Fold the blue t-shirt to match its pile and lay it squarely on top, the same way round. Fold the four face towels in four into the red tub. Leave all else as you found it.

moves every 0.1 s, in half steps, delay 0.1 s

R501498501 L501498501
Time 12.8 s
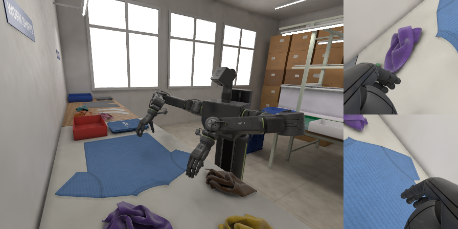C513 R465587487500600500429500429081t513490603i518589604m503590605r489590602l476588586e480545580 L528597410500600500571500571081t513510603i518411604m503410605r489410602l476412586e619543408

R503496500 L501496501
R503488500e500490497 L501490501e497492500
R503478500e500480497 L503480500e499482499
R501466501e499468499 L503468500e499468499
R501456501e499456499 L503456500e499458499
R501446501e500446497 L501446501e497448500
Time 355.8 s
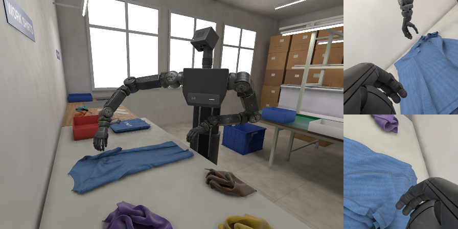C513 R406604473500600498502498400040t512513604i518565605m503565605r489566602l477567592e430518552 L534605506463591479579542545030t512482605i517440606m503439605r489439602l477437592e643564532

R498508548489514503500
R499504527494508503500
hold
hold
hold
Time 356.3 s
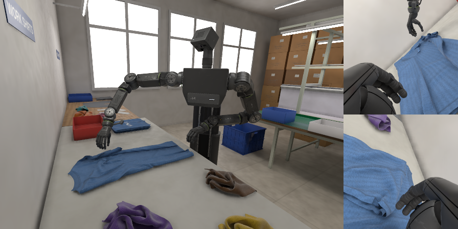C513 R405605480498600491495491401040t512513604i518565605m503565605r489565602l477567592e431513554 L534605506463591479579542545030t512482605i517440606m503439605r489439602l477437592e643564532

hold
Re500502500
Re500502500
Re500502500
Re509530522
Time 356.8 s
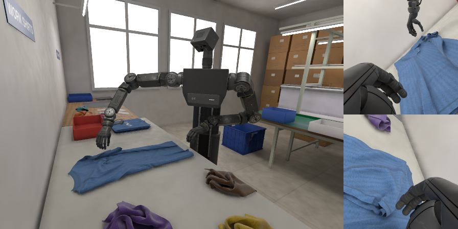C513 R405605480498600491496491400040t512513604i518565605m503565605r489565602l477567592e431513554 L534605506463591479579542545030t512482605i517440606m503439605r489439602l477437592e643565532

Re515542531
Re521554542
Re527560550
Re529564550
Re531566540
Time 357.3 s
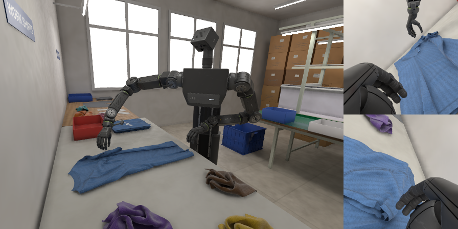C513 R406605479499600491496491400040t512513604i518565605m503565605r489565602l477567592e434522560 L534605506463591479579542545030t512482605i517440606m503439605r489439602l477437592e643564532

Re533574532
R500500506497502500500t500502500i500499500l500499500e543584533
R499506533490510502500t501506500i500497500m501499500e561586552
R499514565480518503500t500501500i500499500m501500500r500499500e579582573
R498518592473522505500t500506500i500497500m500498500l500499500e595574586
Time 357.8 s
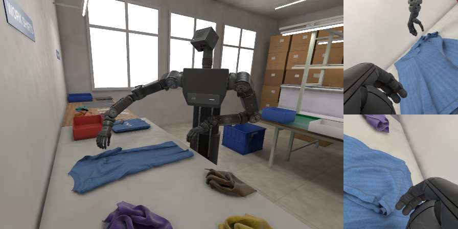C513 R405606483498599487492487401035t513517604i518564605m504565605r489565602l477567592e444538570 L534605506463591479579542545030t512482605i517440606m503439605r489439602l477437592e643564532

R497518605470526505500t500499500i500499500m499500500l500499500
R495518606470526505500m500498500r500499500
R496520599472526503500i500501500
R499516568480518503500
R499510535
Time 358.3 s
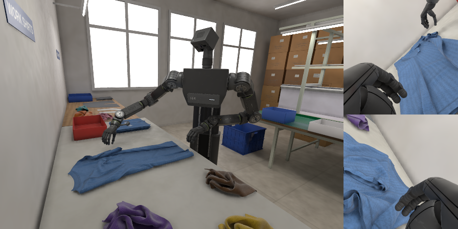C513 R404610503492594468476467409035t513516604i518563605m504563605r489564602l477566592e465552583 L534605506463591479579542545030t512482605i517440606m503439605r489439602l477437592e643565532

hold
R500500500
hold
hold
hold
hold
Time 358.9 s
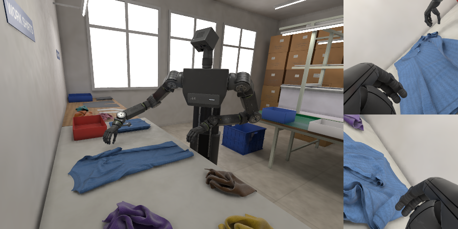C513 R404610504491594467475466410035t513516604i518563605m504563605r489564602l477566592e467553583 L534605506463591479579542545030t512482605i517440606m503439605r489439602l477437592e643565532

R500498497
hold
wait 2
R503514494499494501500t500499500m500501500
R503528491499490501500i500501500r500501500l500501500
R501538487497486500500
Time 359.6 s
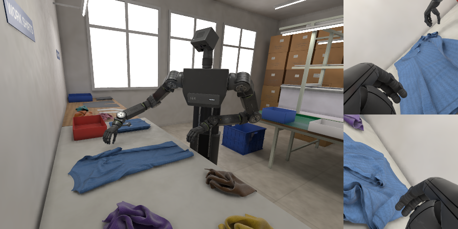C513 R404612504491594466477465409036t513515604i518564605m504564605r489564602l477566592e466555581 L534605506463591479579542545030t512482605i517440606m503439605r489439602l477437592e643565532

R501538484497486500500t500498500m500501500r500502500
R501534484497484500500i500501500m500501500
R502528483497484500500i500501500m500502500l500501500
R501522482497484500500
R500514480499486501500i500501500
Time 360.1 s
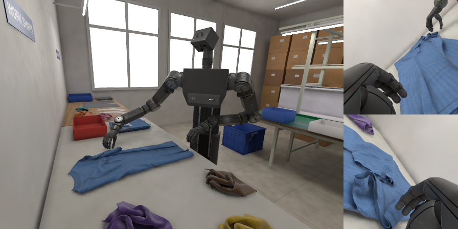C513 R404619501495593463487463408039t512514604i518565605m504566605r489566602l476567592e465560574 L534605506463591479579542545030t512482605i517440606m503439605r489439602l477437592e643565532

R500508480499490501500
R500502477
R498498476
R499498475
R499498472e487498488
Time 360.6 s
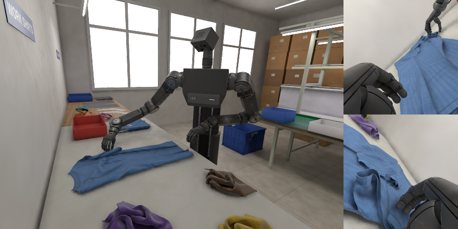C513 R403620496496593462491462408040t512513604i518565605m504566605r489566602l476567592e463562570 L534605506463591479579542545030t512482605i517440606m503439605r489439602l477437592e643565532

R499500472t500502500i500498500m500497500r500498500l500498500
Rt500505500m500499500r500495500l500495500
R501500493t501512498i500494499m500497499
R501500501t501519496i500490498m500496499r500495500l501495500
R503500506t501517496i500490498m500495499r500496500l501496500
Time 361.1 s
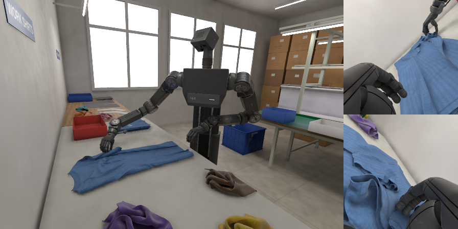C513 R403620493496593463491462408025t513524603i518560604m504563604r489561602l477562592e462561568 L534605506463591479579542545030t512482605i517440606m503439605r489439602l477437592e643564532

R502500507t501512497i500493499m500495500r500496500l500496500
R502502507t501507498i500495499m500495499r500495500l500496500
R502502507i500496500m500495500l500496500
R503502506t500504500i500496500m500496500r500496500l500496500
R503502506t500503500i500496500m500496500r500497500l500496500
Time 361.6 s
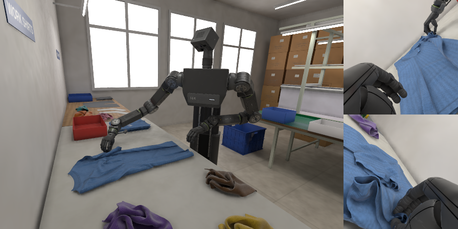C513 R403621494496593462491462408005t514536600i518551603m504556604r489555602l477557592e462562569 L534605506463591479579542545030t512482605i517440606m503439605r489439602l477437592e643564532

R503502506t500504499i500496499r500496500l500496500
R502502507t500505499i499495499m500496500r500496500l500496500
R502502507t500505498
R503502506t500505498i500494499r500498500
R503502506t500507497i500493498m500497499r500498500l500498500
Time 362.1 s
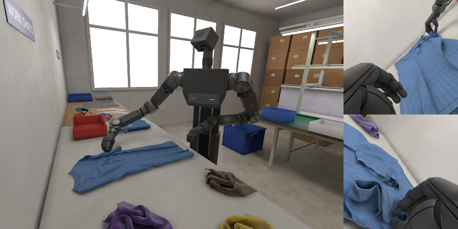C513 R403621496496593462491462408002t514537601i517550604m504552604r489550602l477551592e463562569 L534605506463591479579542545030t512482605i517440606m503439605r489439602l477437592e643564532

Rm500497499r500498500
Rm500497499l500498500
Ri500493498m500497499
Rr500499500
Rm500497499
Rt501508497l500499500
Rm500497499r500499500
Ri499492497
Rm500496499
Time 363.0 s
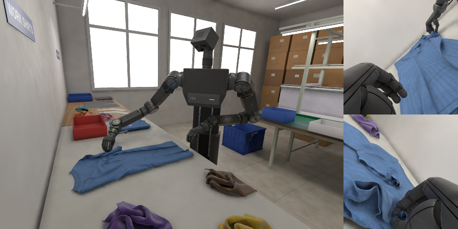C513 R404621497496593462491462408000t514538602i518550605m503550605r489546602l476547592e463562569 L534605506463591479579542545030t512482605i517440606m503439605r489439602l477437592e643564532

hold
Rr500499500
Rt501509497l500499500
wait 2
Ri500491497
hold
R501500501
Rr500499500
Rm500496499
R501500499
hold
Rt500509496i499490497l500499500
hold
R500492497m501496498
R497476494503498500500t501510496
R494462492506496500500
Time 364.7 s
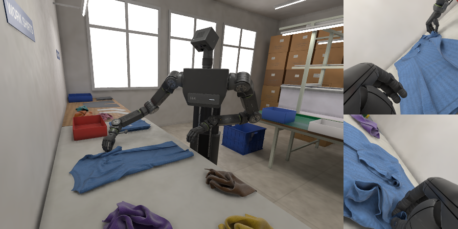C513 R403621497496593463491462408000t514537602i518550605m503549605r489545602l476546592e463561570 L534605506463591479579542545030t512482605i517440606m503439605r489439602l477437592e643565532

R494454489506496500500
R493450485506494500500r500499500
R494450483506496500500m500496499
R494448480506494500500e468462508
R494446477506496500500l501499500
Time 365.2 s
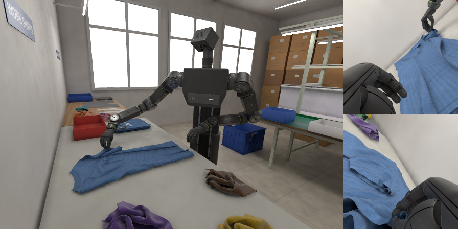C513 R402612494498594466494466406000t514537602i518550605m504549605r489544602l476546592e458555572 L534605506463591479579542545030t512482605i517440606m503439605r489439602l477437592e643564532

R492446476508494500500i499490496m500496498
R492442473508494500500
R492438468511492500500
R492432462511492500500m500496498
R492428456511492500500
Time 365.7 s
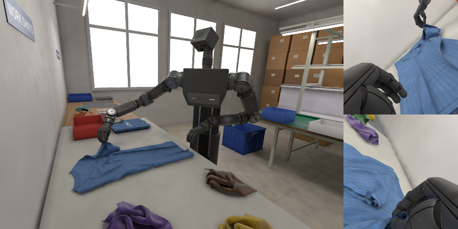C513 R400599489499596473499473404000t514537602i517550605m503549605r489544602l477545592e450546572 L534605506463591479579542545030t512482605i517440606m503439605r489439602l477437592e643564532

R492428453511492500500
R495440459510492501500
R498462473
hold
R501492496
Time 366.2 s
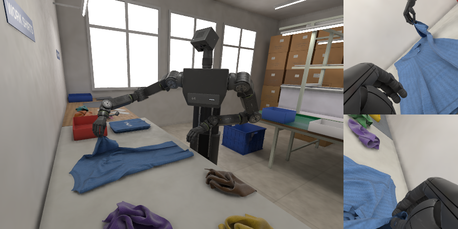C513 R399589482500598479503479402000t514537602i517550605m503549605r489544602l477545592e443538568 L534605506463591479579542545030t512482605i517440606m503439605r489439602l477437592e643564532

hold
hold
hold
hold
hold
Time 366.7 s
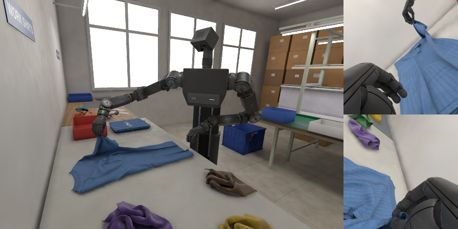C513 R399589482500598479503479402000t514537602i517550605m503549605r489544602l477545592e443538568 L534605506463591479579542545030t512482605i517440606m503439605r489439602l477437592e643564532

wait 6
R502482483506498500500e483476489
R502468466508494500500e470458477
R506462453511492500500
R510470449511492500500
R516482449513492501500
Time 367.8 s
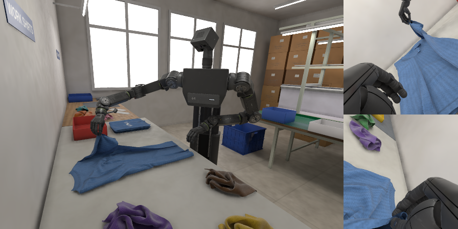C513 R399584475501599485507485401000t514537602i517550605m503549605r489544602l477545592e438531564 L534605506463591479579542545030t512482605i517440606m503439605r489439602l477437592e643564532

R520494447513492501500
R523504447513492501500
R526512447513492501500
R527518446514492503500
R531524441514492503500
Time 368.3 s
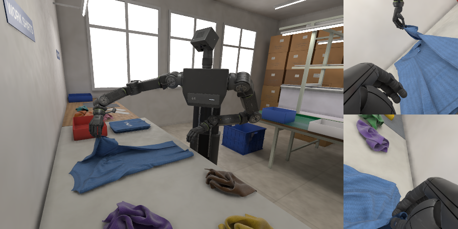C513 R403585465501600493512493401000t514537602i517550605m503548605r489544602l477545592e432526554 L534605506463591479579542545030t512482605i517440606m503439605r489439602l477437592e643564532

R533526437513490504500t501511495
R533528437511490503500
R533528440511490503500
R533530443513492501500
R531530447511494503500
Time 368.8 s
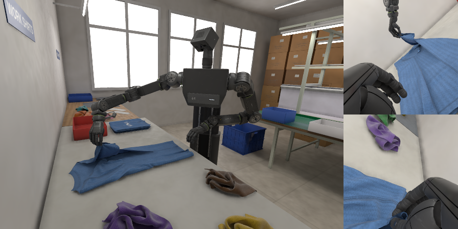C513 R410592453500600504519504402000t514537602i517550605m503548605r489544602l477545592e434537541 L534605506463591479579542545030t512482605i517440606m503439605r489439602l477437592e643564532

R530530451510494504500
R527532454510496504500
R526536458509496503500
R526538458509498503500
R525542460509498503500
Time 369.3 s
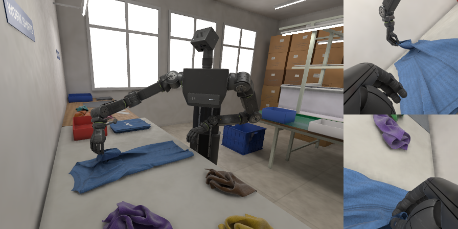C513 R415599445498599510522510403000t514537602i517550605m503548605r489544602l477545592e437544530 L534605506463591479579542545030t512482605i517440606m503439605r489439602l477437592e643564532

R525544460509498503500
R525546463509496503500
R523548464509496503500
R522550466509496503500
R521552467509496503500
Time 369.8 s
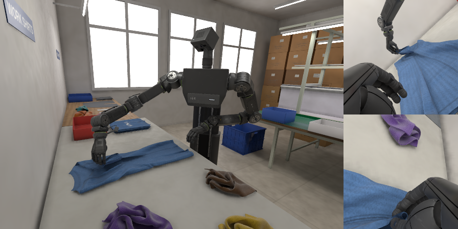C513 R419610436496598517524517404000t514537602i517550605m503548605r489544602l477545592e441549518 L534605506463591479579542545030t512482605i517440606m503439605r489439602l477437592e643565532

R521550470507498504500
R515536478506498503500
hold
hold
hold
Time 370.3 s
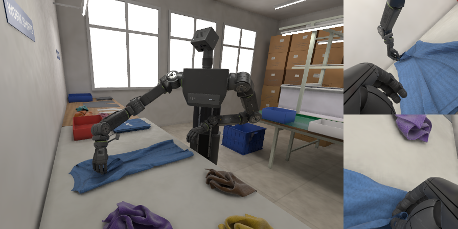C513 R421616433495598520525521405000t514537602i517550605m503548605r489544602l477545592e445551511 L534605506463591479579542545030t512482605i517440606m503439605r489439602l477437592e643565532

hold
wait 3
R503496503
hold
hold
R501498501
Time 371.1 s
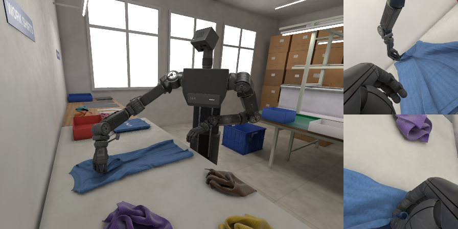C513 R421616433495598520525521405000t514537602i517550605m503548605r489544602l477545592e445551511 L534605506463591479579542545030t512482605i517440606m503439605r489439602l477437592e643565532

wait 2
R500500511
R499502521
R499504530
R498504528t501511496i500490497
R499504521497500500500t500506498i500492498m500498499r500502500l500502500
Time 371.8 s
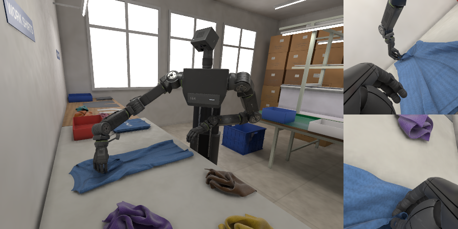C513 R421616437495598520525521405000t514537602i517550605m503548605r489544602l477545592e444551515 L534605506463591479579542545030t512482605i517440606m503439605r489439602l477437592e643565532

R502504510494500500500t499497501i500498499m500501500r500506501l500505500
R507502501493500499500t499489502i500503500m500505501r500508500l500507500
R511502497491500497500t499490502i500501500m500502501r500506500
R515500493491500497500t499485501i500508500m500507500r500509500l500506500
R520500491490500499500t500495501i500502500m500501500r500503500
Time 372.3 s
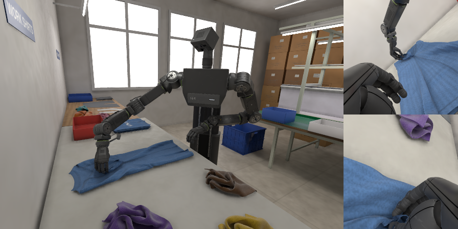C513 R421617437496599516525517405011t513528604i517551605m503552606r489551602l477552592e444552518 L534605506463591479579542545030t512482605i517440606m503439605r489439602l477437592e643565532

R522500488490500499500t500493500i500507500m500506500r500507500l500507500
R525500488490500499500t500499500i500502500m500502500r500502500l500504500
R527498487490500496500t500494500i500507500m500507500r500507500l500508500
R528498485491500497500t500499500i500501500m500501500r500501500l500502500
R528498485491500497500t500494500i500506500m500506500r500506500l500506500
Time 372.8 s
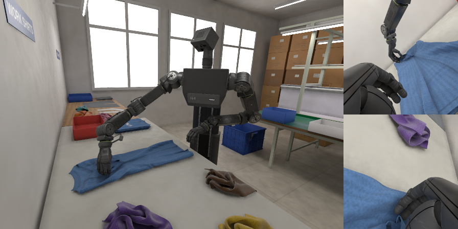C513 R426618434498600509525509404028t513519605i517559605m503559605r489560602l477561592e445554519 L534605506463591479579542545030t512482605i517440606m503439605r489439602l477437592e643565532

R528496485491500497500t500499500i500501500m500501500r500501500l500501500
R524488487493500499500t500494500i500506500m500507500r500506500l500506500
R522474488
R517452491
R511434494
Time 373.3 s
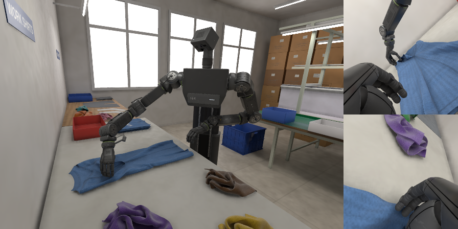C513 R430615432498600505525505403038t512514605i517565605m503565606r489565602l477567592e445555520 L534605506463591479579542545030t512482605i517440606m503439605r489439602l477437592e643565532

R507418498e473466513
R503414500
R504434501
hold
hold
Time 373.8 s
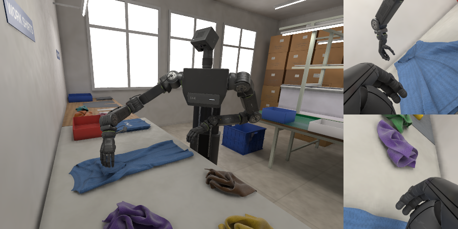C513 R431601431498600505525505403040t512513605i517565605m503566606r489566602l477567592e440549522 L534605506463591479579542545030t512482605i517440606m503439605r489439602l477437592e643564532

R503496500
hold
hold
hold
L501498499 B499500499
L503498497500498500500 B498500497
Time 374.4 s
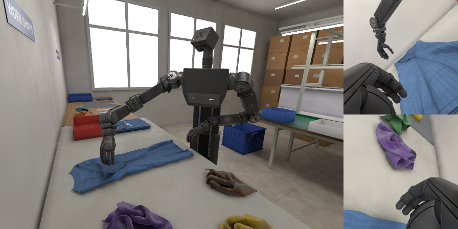C513 R431600431499600505525505403040t512513605i517565605m503566606r489566602l477567592e440549523 L534605506463591479579542545030t512482605i517440606m503439605r489439602l477437592e643564532

L503498494 B497500495
L501500493500496500500 B497501494
L500500489 B496501493
L500500486500496500500 B495501491
L501500482500494500500 B494501490
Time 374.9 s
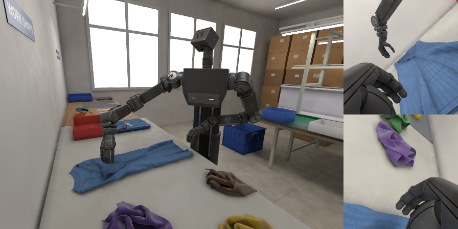C513 R430600436499600505523505403040t512513605i517565605m503566606r489566602l477567592e441549527 L534605506463591480579542544030t512482605i517440606m503439605r489439602l477437592e643565531

L501498482500494500500 B493501488
L501498479500492500500 B492501487
L500498477499492501500 B491501485
L499500475499492501500 B491501485
L499500472500492500500 B490501483
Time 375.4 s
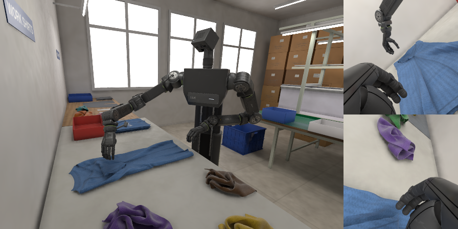C513 R427600447499600505517505402040t512513605i517565605m503566606r489566602l477567592e443549537 L534605507463591479579542544030t512482605i517440606m503439605r489439602l477437592e644566531

L499500469500492500500 B489502482
L498498468500490500500 B488502481
L498498465500490500500 B488502480
L498498465500488500500 B488502479
R501498501 L498500462500488500500 B487502478
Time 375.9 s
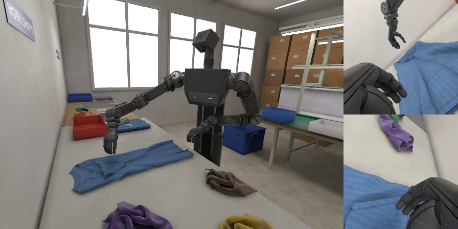C513 R425600461499600505511505401040t512513605i517565605m503566606r489566602l477567592e447549550 L534605507463591480579542544030t512482605i517440606m503439605r489439602l477437592e644568530

L498500459500488500500 B487502477
L498500459499488501500 B486502477
L498498459499488501500 B486502476
L499498458499488501500 B485502476
L499498458500486500500e487512490 B485502475
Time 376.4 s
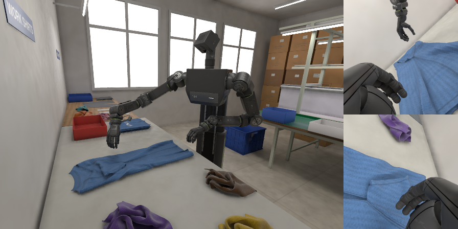C513 R423600479500600505503505400040t512513605i517565605m503566606r489566602l477567592e452549566 L534605507463591480579542544030t512482605i517440606m503439605r489439602l477437592e645570529

L498500456500486500500 B485503475
L498500453500486500500 B485503474
L498500453500486500500 B485502474
L498498453500486500500 B485502474
L496498455500486500500 B485502474
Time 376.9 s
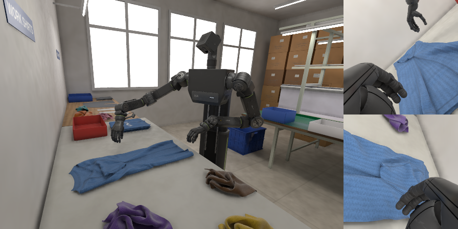C513 R422600501500600505492505400040t512513605i517565605m503566606r489566602l477567592e460549583 L535605507463591480579542545030t512482605i517440606m503439605r489439602l477437592e645572526

L496498455500486500500 B485503474
L499500455500486500500 B485502474
L499500455499488501500 B485502475
L498498456499488501500 B485502475
L496498458500488500500 B485503476
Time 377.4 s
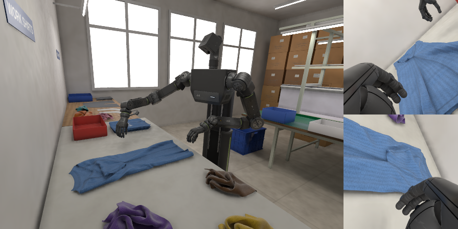C513 R424600519501600505484505401040t512513605i517565605m503566606r489566602l477567592e469549599 L535605507463591480579542544030t512482605i517440606m503439605r489439602l477437592e645574524

L499498458500486500500 B486502476
L499498458500488500500 B487502477
L498500459500488500500 B487502478
L496500460500488500500 B487502479
L499500463500488500500 B488502479
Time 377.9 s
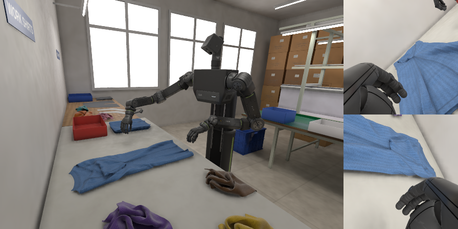C513 R427600538501600505475505403040t512513605i517565605m503566606r489566602l477567592e478549612 L535605507463591480579542545030t512482605i517440606m503439605r489439602l477437592e645576523

L501498465499490501500 B488502480
L499498466499490501500 B489502481
L499498466500490500500 B489501482
L499498469500490500500 B490501483
L499500472500492500500 B491501485
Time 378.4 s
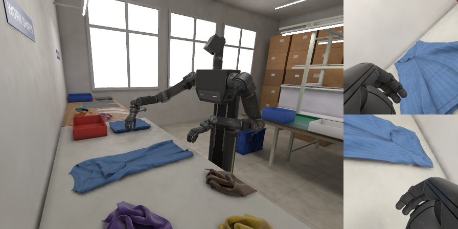C513 R430600552501600505469505405040t512513605i517565605m503566606r489566602l477567592e487549623 L535605507463591479579542545030t512482605i517440606m503439605r489439602l477437592e645577522

L499500475500492500500 B492502487
L501500476 B493501488
L500500477500494500500e493504490 B493501489
L500498483 B494501490
L500498486500494500500 B495501491
